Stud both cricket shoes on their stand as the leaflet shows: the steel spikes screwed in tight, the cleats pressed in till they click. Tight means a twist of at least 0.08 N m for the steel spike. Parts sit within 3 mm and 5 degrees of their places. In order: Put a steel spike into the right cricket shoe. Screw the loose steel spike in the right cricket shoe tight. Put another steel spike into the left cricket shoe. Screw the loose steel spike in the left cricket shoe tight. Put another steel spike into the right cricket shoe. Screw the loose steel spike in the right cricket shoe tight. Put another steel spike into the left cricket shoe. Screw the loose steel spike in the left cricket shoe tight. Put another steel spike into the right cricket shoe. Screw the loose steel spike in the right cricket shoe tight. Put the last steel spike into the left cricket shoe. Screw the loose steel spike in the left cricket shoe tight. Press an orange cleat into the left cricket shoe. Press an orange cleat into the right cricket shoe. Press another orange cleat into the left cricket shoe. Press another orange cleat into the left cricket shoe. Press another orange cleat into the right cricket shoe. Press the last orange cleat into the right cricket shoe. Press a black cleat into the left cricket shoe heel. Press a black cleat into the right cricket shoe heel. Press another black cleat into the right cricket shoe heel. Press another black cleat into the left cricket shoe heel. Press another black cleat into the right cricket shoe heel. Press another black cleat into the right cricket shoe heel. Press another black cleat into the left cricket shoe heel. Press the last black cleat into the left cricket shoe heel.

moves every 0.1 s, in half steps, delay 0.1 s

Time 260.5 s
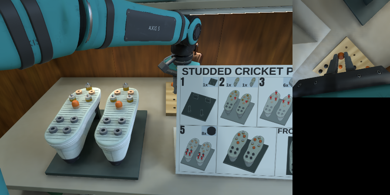C534 R524590400501600505421498561020

R397440470497500502500
R399442469496502501500
R396444466496502501500
R396448466
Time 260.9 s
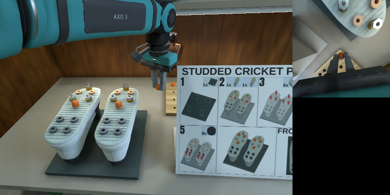C534 R505579394501600503421499561020

R404458468497500502500
R415472472497500502500
R436486479
R455494484498500501500
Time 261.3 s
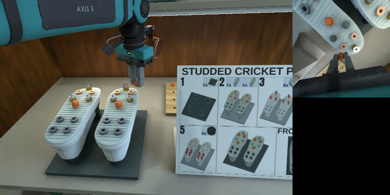C534 R487572389500600501421500561020

R477498490
R491498495
hold
hold
R500504497
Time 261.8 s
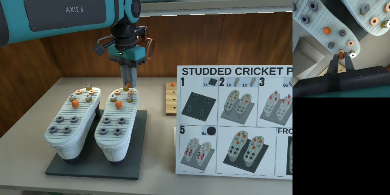C534 R483572387500600500421500561020

R500512497
R499516498
R499514498
R499510498
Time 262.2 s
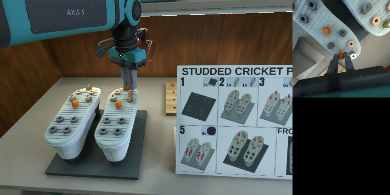C534 R483574387500600500421500561020

R500508497
R499508498
R499508498
R499506498
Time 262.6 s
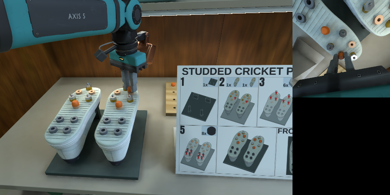C534 R483577387500600500421500561020

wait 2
R499506498
R499512498
R499518498
R499522498
